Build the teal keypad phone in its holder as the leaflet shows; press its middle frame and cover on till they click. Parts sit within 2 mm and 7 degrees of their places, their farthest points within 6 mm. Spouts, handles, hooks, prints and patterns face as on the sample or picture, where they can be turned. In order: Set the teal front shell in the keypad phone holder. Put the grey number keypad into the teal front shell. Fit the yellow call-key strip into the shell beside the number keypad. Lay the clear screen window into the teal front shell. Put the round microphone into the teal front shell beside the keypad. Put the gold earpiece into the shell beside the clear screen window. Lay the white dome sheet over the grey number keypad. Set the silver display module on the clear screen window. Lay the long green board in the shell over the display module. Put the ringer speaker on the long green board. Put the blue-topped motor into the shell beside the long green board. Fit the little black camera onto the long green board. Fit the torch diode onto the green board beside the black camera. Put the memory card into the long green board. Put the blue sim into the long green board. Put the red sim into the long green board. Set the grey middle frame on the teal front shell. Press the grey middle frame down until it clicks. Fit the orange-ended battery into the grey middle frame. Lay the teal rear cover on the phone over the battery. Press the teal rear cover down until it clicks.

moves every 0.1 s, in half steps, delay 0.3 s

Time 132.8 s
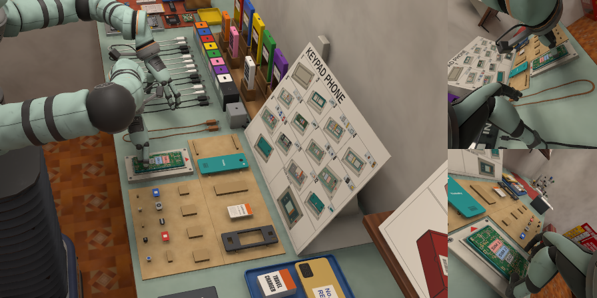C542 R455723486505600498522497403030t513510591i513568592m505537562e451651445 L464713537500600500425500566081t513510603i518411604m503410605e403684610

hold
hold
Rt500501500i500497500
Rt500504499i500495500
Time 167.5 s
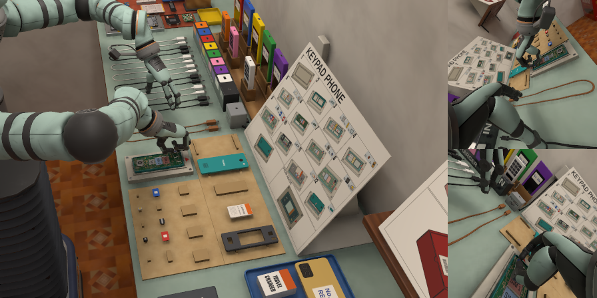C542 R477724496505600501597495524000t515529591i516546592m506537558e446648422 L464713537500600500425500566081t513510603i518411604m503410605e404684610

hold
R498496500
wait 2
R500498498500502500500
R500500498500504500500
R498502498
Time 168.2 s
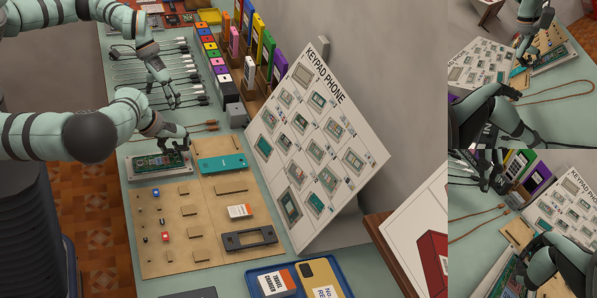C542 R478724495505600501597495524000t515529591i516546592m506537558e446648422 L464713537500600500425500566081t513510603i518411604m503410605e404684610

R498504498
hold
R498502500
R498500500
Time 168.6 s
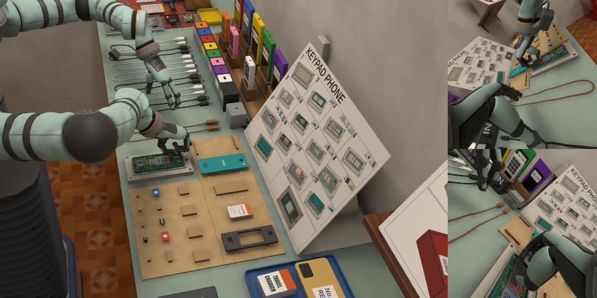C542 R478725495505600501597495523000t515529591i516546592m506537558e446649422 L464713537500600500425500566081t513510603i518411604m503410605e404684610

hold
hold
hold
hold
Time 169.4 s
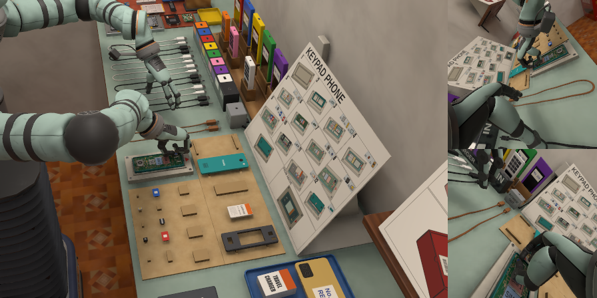C542 R478726495505600501597495523000t515529591i516546592m506537558e447649422 L464713537500600500425500566081t513510603i518411604m503410605e404684610

R498498500
hold
R498498500
hold
hold
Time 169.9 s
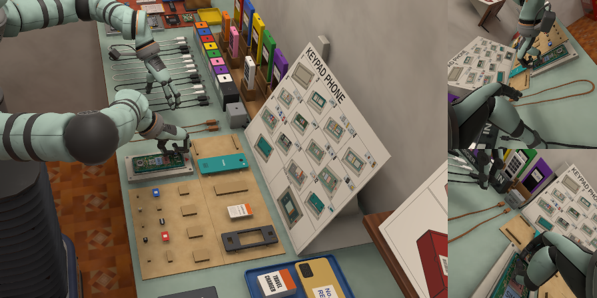C542 R478726495505600501597495523000t515529591i516546592m506537558e447649422 L464713537500600500425500566081t513510603i518411604m503410605e404684610

hold
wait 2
Rt500501500i500499500
Rt500499500i500501500
Rt500498500i500502500
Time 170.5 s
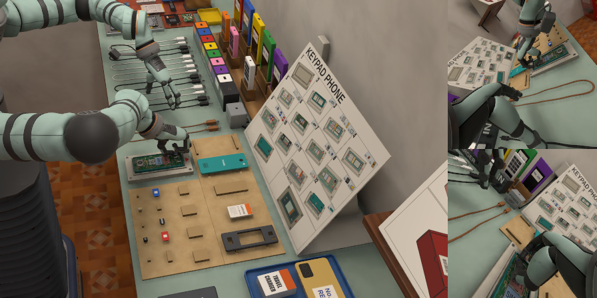C542 R478726495505600501597495523000t515529591i516546592m506537558e447649422 L464713537500600500425500566081t513510603i518411604m503410605e404684610

hold
Rt500500499i500503500m500500502
Rt500501500m500500503
hold
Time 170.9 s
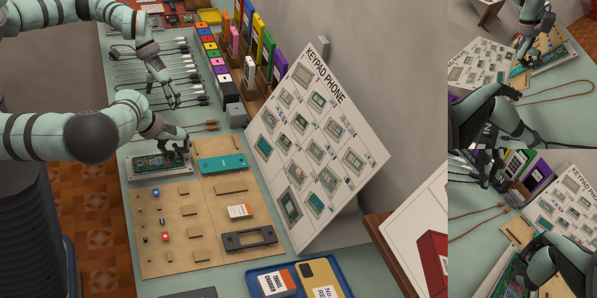C542 R478726495505600501597495523002t515527591i516548592m506537558e447649422 L464713537500600500425500566081t513510603i518411604m503410605e404684610

Rt500501500m500500502
R498492498
R498488498
R498482498
R499478494
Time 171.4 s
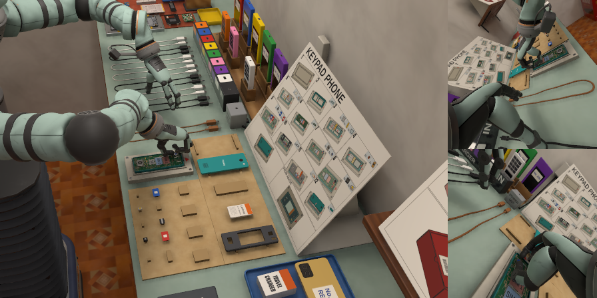C542 R478726495505600501597495523002t515528590i516550592m506537562e447649422 L464713537500600500425500566081t513510603i518411604m503410605e404684610

R499480490
R499486488500500498500
hold
hold
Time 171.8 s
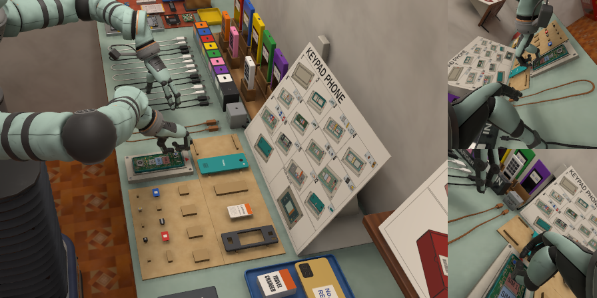C542 R478722494505600501597495523002t515529590i516550592m506537562e445647420 L464713537500600500425500566081t513510603i518411604m503410605e404684610

hold
R494490480500502500500t500498500i499502499
R490486455500504500500
R484488429500504500500
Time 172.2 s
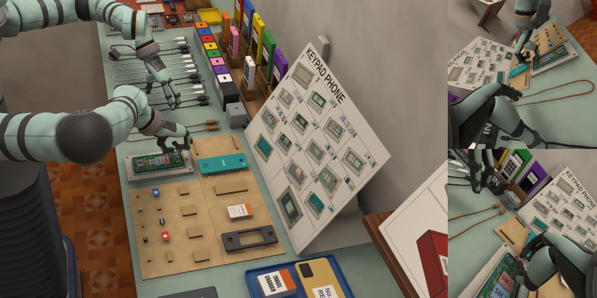C542 R478722493506600501597494523002t515529590i516550592m506537562e445647419 L464713537500600500425500566081t513510603i518411604m503410605e404684610

R480494409500504500500
R479498401500504500500
R479498401500506502500
R479498401
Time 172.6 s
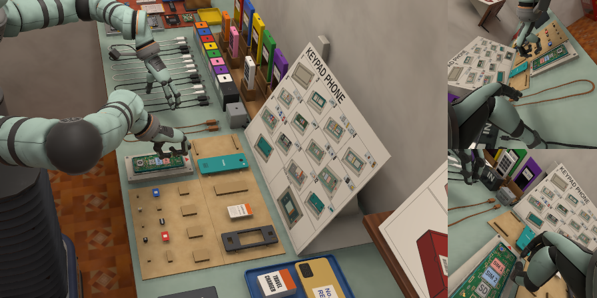C542 R476720481506600501598494520005t515527590i515552591m506537562e437646405 L464713537500600500425500566081t513510603i518411604m503410605e404684610

R479496401498504500500
R479496403498504500500
R479498403500506500500
R479498401
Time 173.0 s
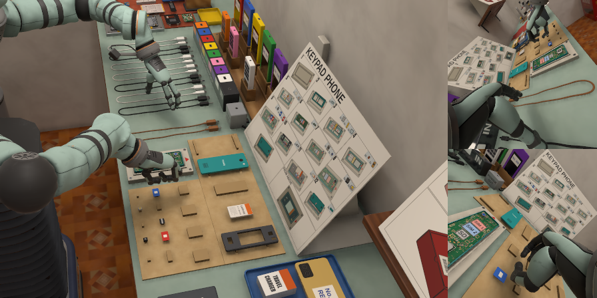C542 R472720459506600502598494517005t515527590i515552591m506537562e420649387 L464713537500600500425500566081t513510603i518411604m503410605e404684610

R480498405498504500500
R483506425498506502500
R488514451
R494510476
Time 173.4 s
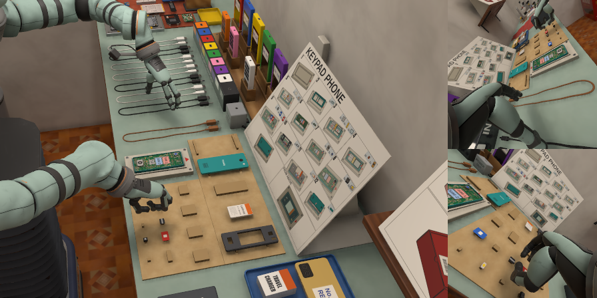C542 R467720437506600502599494514005t515527590i515552591m506537562e397652375 L464713537500600500425500566081t513510603i518411604m503410605e404684610

R497502494
hold
hold
hold
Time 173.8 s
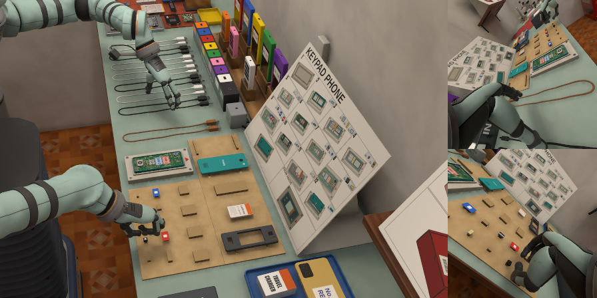C542 R466723427505600501599495512005t515527590i515552591m506537562e392653374 L465713537500600500425500566081t513510603i518411604m503410605e404684610

hold
R498496502
R498496504
hold
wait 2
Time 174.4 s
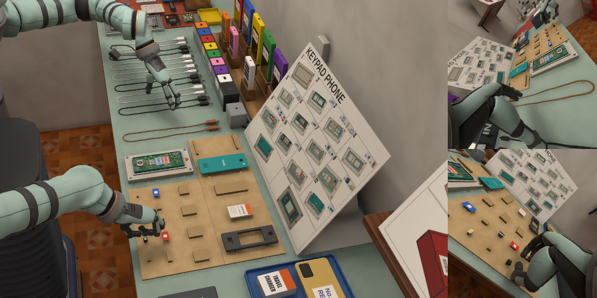C542 R465723428505600501599495512005t515527590i515552591m506537562e392653374 L464713537500600500425500566081t513510603i518411604m503410605e404684610

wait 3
R497506506500496498500
R495518510500492498500
R497520508
R498514502
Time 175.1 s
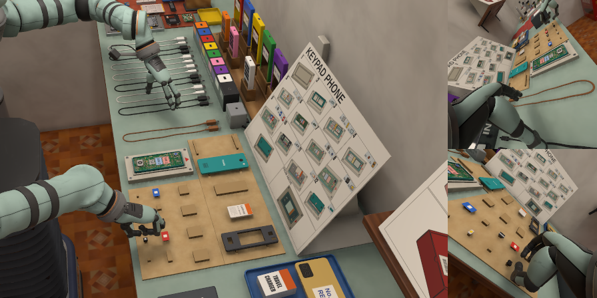C542 R465724428505600501599494513005t515527590i515552591m506537562e392653374 L464713537500600500425500566081t513510603i518411604m503410605e404684610

R498508500
R498502502
hold
R498498500
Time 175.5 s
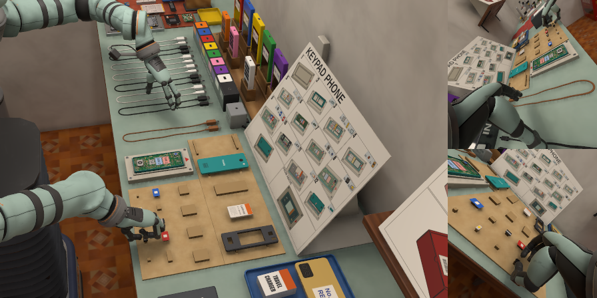C542 R465728429506600501599494515005t515527590i515552591m506537562e395653374 L465713537500600500425500566081t513510603i518411604m503410605e404684610

hold
hold
Rt500504500i500498500
Rt500506500i501495500
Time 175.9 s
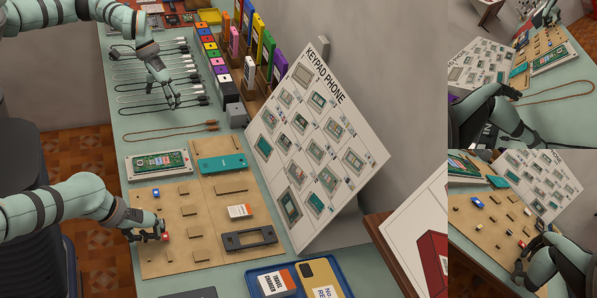C542 R465728429506600501599494515005t515527590i515552591m506537562e395653374 L464713537500600500425500566081t513510603i518411604m503410605e404684610

hold
Ri501495500
Rt500499500i500499500
Rt500500498i500498498m500500499
Rt500501498m500500497
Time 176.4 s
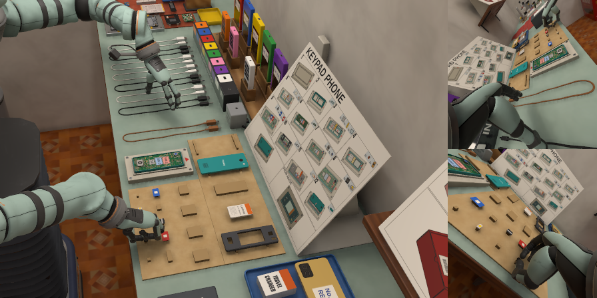C542 R465728429506600501599494515000t515531591i516549592m506537562e395653374 L464713537500600500425500566081t513510603i518411604m503410605e404684610

Rt500503499i500497499
Rm500500497
Rm500500498
hold
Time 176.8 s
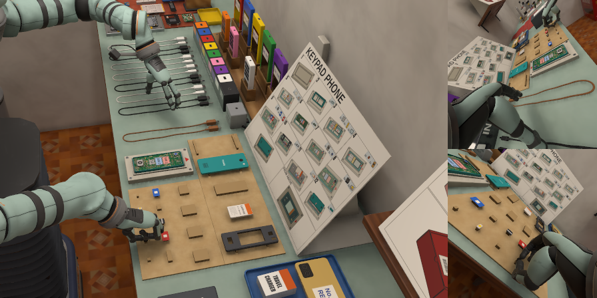C542 R465728429506600501599494515000t515530590i515548591m506537560e395653374 L465713537500600500425500566081t513510603i518411604m503410605e404684610

Rm500500499
R496494500
R496490500
R498482502
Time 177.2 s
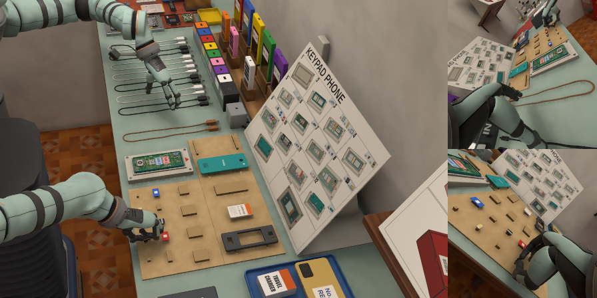C542 R465728429506600501599494515000t514530591i515548592m506537558e395653374 L464713537500600500425500566081t513510603i518411604m503410605e404684610

R499474506
R502466520
R507462539500498500500
R512474565
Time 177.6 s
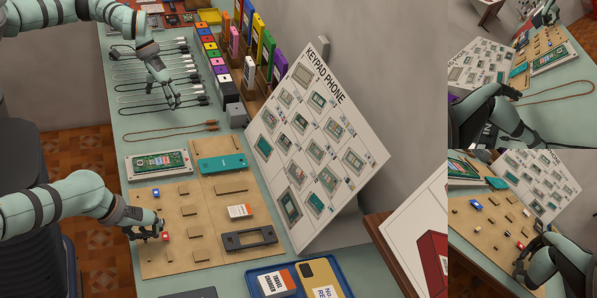C542 R465725430506600501599494515000t514530591i515548592m506537557e394653374 L464713537500600500425500566081t513510603i518411604m503410605e404684610

R516490587
R518496595e609482555
R518496595500498500500e604474565
R516494595e597478572
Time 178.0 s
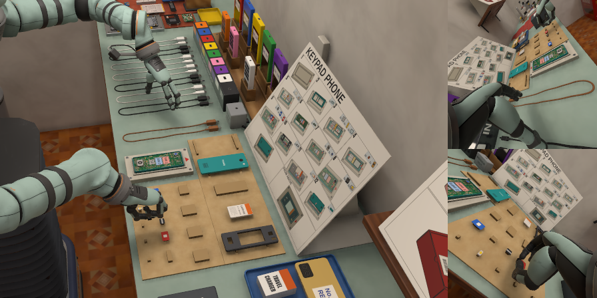C542 R468720443505600501599495516000t514530591i515548592m506537557e406651378 L464713537500600500425500566081t513510603i518411604m503410605e404684610

R516496595
R518498595
R518498593
R516498593500498500500
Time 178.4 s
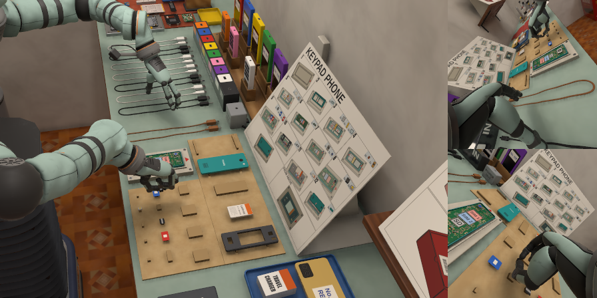C542 R473720464505600501598495517000t514530591i515548592m506537557e428647394 L464713537500600500425500566081t513510603i518411604m503410605e404684610

R516502591
R512510571502498498500
R508518547502498498500
R504512522
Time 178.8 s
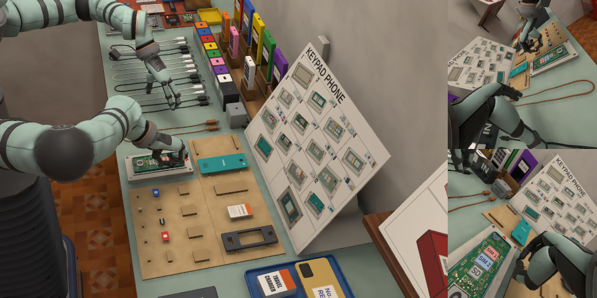C542 R477721485504600500598496518000t514530591i515548592m506537557e442646413 L464713537500600500425500566081t513510603i518411604m503410605e404684610

hold
hold
hold
R498498500
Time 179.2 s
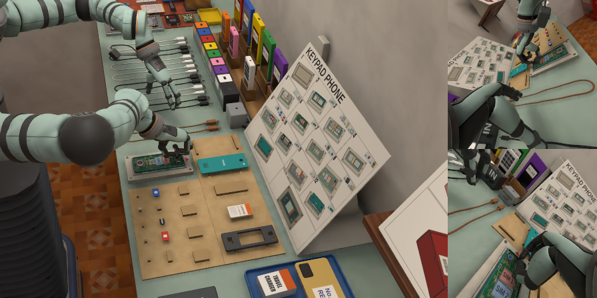C542 R478724491505600501598495518000t514530591i515548592m506537557e445648419 L465713537500600500425500566081t513510603i518411604m503410605e404684610

hold
hold
hold
hold
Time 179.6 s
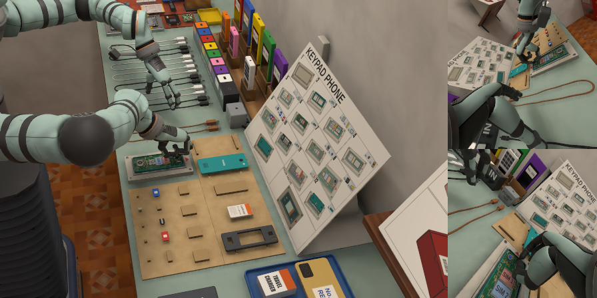C542 R478724491505600501598495518000t514530591i515548592m506537557e445648419 L464713537500600500425500566081t513510603i518411604m503410605e404684610

hold
hold
hold
R498496498
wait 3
R496500502500496500500
R496502502500492500500
R496502502
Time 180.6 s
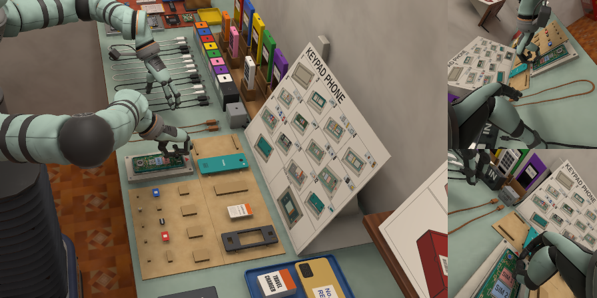C542 R478724491505600501598495518000t514530591i515548592m506537557e445648419 L464713537500600500425500566081t513510603i518411604m503410605e404684610

R498504500
R498504500
hold
R498498500
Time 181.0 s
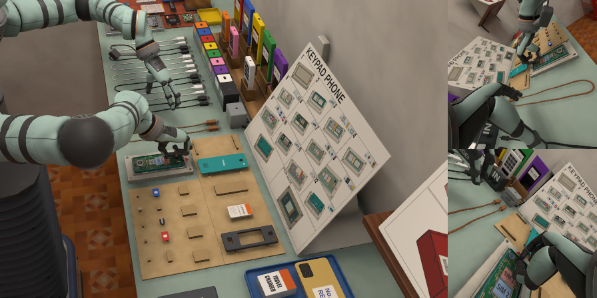C542 R478725492505600501597495522000t514530591i515548592m506537557e445649419 L464713537500600500425500566081t513510603i518411604m503410605e404684610

hold
hold
R498500498
R498502498
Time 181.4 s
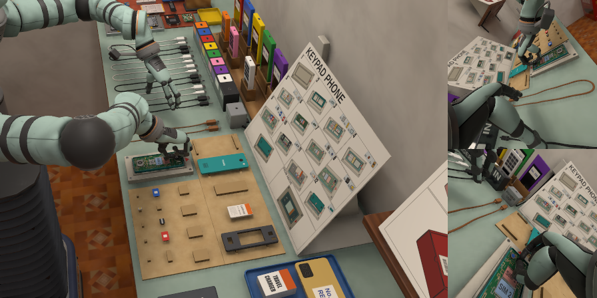C542 R478726492505600501597495522000t514530591i515548592m506537557e446649419 L464713537500600500425500566081t513510603i518411604m503410605e404684610

R498504498
R498506500
hold
hold
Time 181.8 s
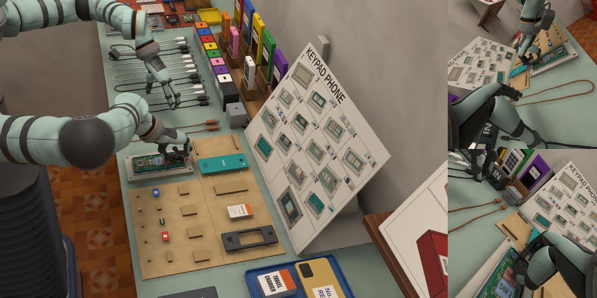C542 R478726492505600501597495522000t514530591i515548592m506537557e446650419 L464713537500600500425500566081t513510603i518411604m503410605e404684610

R498498498
R498496498
hold
R498496500
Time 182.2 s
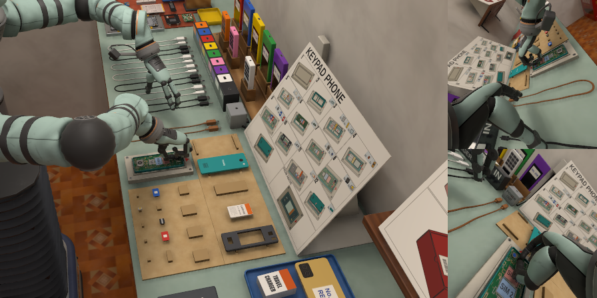C542 R478726492505600501597495522000t514530590i515548592m506537557e446650419 L464713537500600500425500566081t513510603i518411604m503410605e404684610

hold
hold
hold
hold
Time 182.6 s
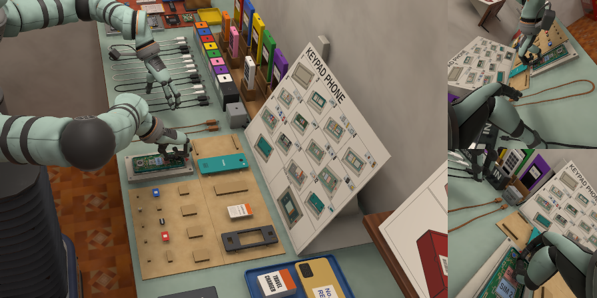C542 R478726492505600501597495522000t514530591i515548592m506537557e446650419 L464713537500600500425500566081t513510603i518411604m503410605e404684610

hold
Rt501502499i500498499
Rt500501500i500499500
Rt500499500i500501500
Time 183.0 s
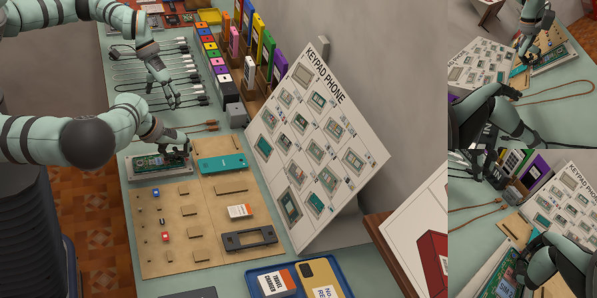C542 R478726492505600501597495522000t514530591i515548592m506537557e446650419 L464713537500600500425500566081t513510603i518411604m503410605e404684610

Rt500498500i500502500
hold
Rt500498500i500502500
Rt500499500m500500502
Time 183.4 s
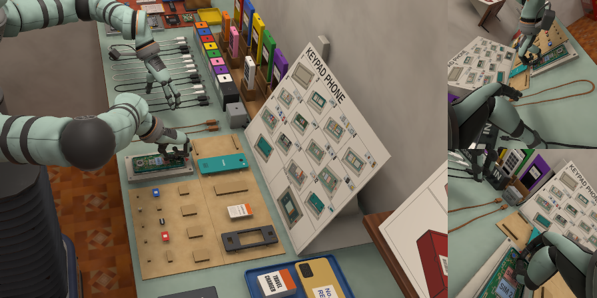C542 R478726492505600501597495522000t514530591i515548592m506537557e446650419 L464713537500600500425500566081t513510603i518411604m503410605e404684610

Rm500500504
R498496498
R498492498
R498486500m499500502
R500480498
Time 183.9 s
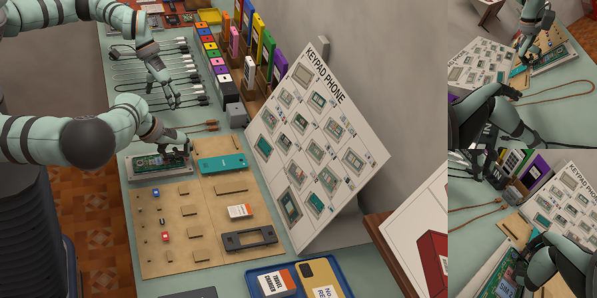C542 R478726492505600501597495522003t514528591i515551592m506537560e446650419 L464713537500600500425500566081t513510603i518411604m503410605e404684610

R499480494
R499484490
R501486488
hold
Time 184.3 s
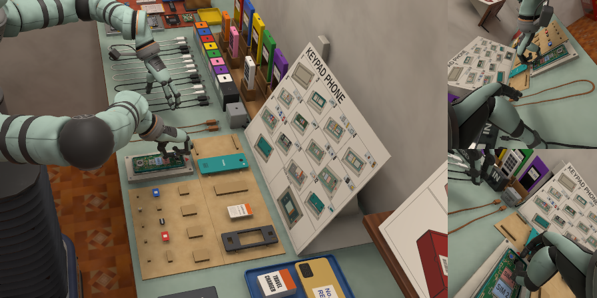C542 R478723491505600501597495522003t514528591i515551592m505537562e445648418 L464713537500600500425500566081t513510603i518411604m503410605e404684610

hold
R496496496
R488490481500502500500t500499500i499501500
R481486462
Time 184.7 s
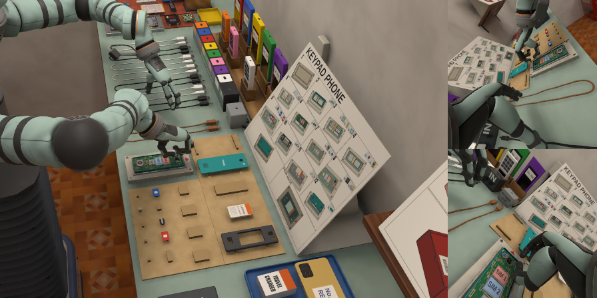C542 R479722489505600501597495522003t514528591i515551592m505537562e444647416 L464713537500600500425500566081t513510603i518411604m503410605e404684610

R468488437500502500500e465490447
R459494417500504500500
R456496410500504500500
R456498412500504502500
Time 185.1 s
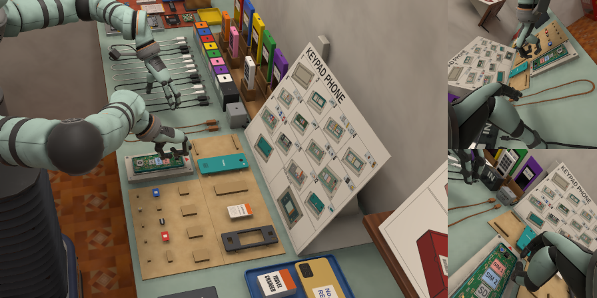C542 R476720483505600501598495521004t514527591i515551592m505537562e439646408 L465713537500600500425500566081t513510603i518411604m503410605e404684610

R461500421
R466498431498502500500
R470500438498504500500e443490463
R476508452e461468487
